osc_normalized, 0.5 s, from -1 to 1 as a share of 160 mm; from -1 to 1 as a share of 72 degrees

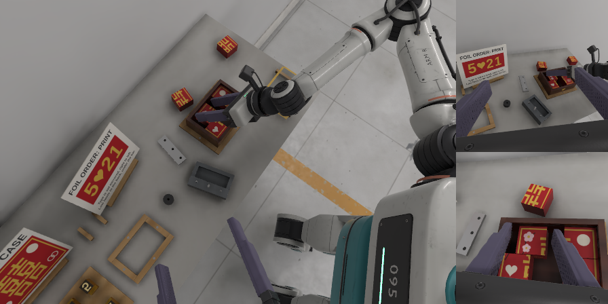R 515 -343 58, 68 -6 -73, -38 -88 -28, 62. L 446 24 345, 47 -75 -46, -66 -65 38, 128. Camera 445 26 859, -1 -31 -95, -97 -23 9

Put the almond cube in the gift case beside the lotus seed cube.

[0.067, 0.149, 0.007, 0.017, -0.005, 0.003, 0.03, 0.000, 0.000, 0.000, 0.000, 0.000, 0.000, -1.00]
